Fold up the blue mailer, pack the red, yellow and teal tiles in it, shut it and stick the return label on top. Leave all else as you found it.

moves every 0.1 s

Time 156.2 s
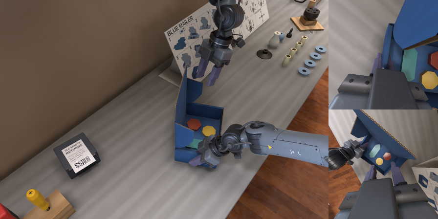C549 R533645406479596481438501578044e564552488 L525708364447584511523501597014e597603305

R481477506511473494500
R480479507511474494500
R479481506511474494500
R477491507511474495500
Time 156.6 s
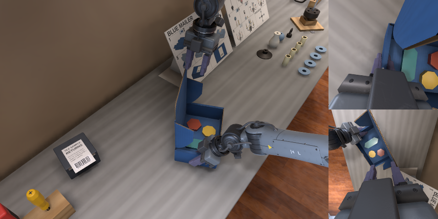C549 R525637408491599490414497551044e552542480 L525708364447584511523501597014e597603305

R477501508511476495500e477485471
R485503506507485497500
hold
R501501502
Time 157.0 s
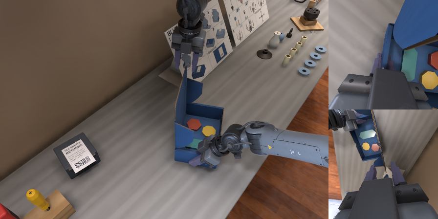C549 R518636410498600500403498524044e546538472 L525708364447584511523501597014e597604305

R501501501500500500500
hold
hold
R497510501500499500486
R494519501500497500460
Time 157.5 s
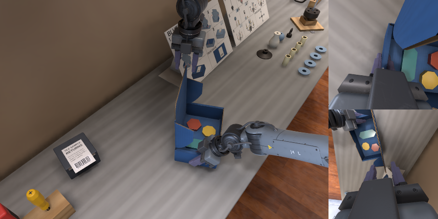C549 R517638411498600500403498524044e546539472 L525708364447584511523501597014e597603305

R497518501500498500460
R499512501500500500460
R500507500500500500500
hold
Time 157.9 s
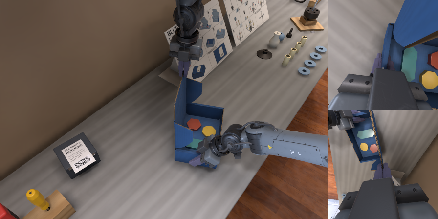C549 R516643411498600500402498522005e546542470 L525708364447584511523501597014e597603305

hold
hold
hold
hold
Re503505502
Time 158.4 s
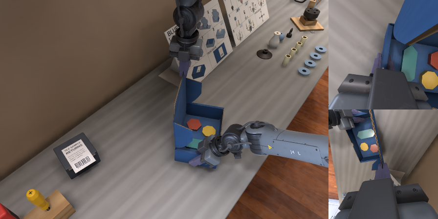C549 R516643411499600500403499522002e546542470 L525708364447584511523501597014e597603305

Re507515503
Re510523503
Re512526502
Re513526501
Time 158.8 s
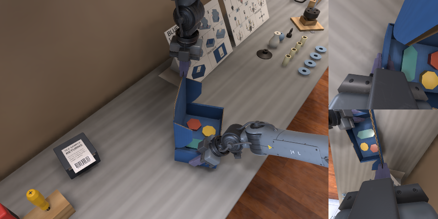C549 R516643411499600500402499522002e550550471 L525708364447584511523501597014e597603305

Re513526499
Re513525498
hold
hold
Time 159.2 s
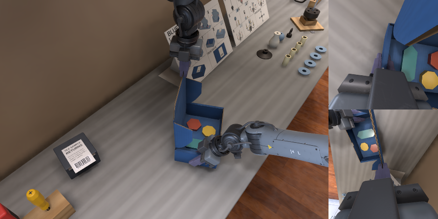C549 R516643411499600500402499522002e554559471 L525708364447584511523501597014e597603305

hold
Re502505499
hold
Re503506499
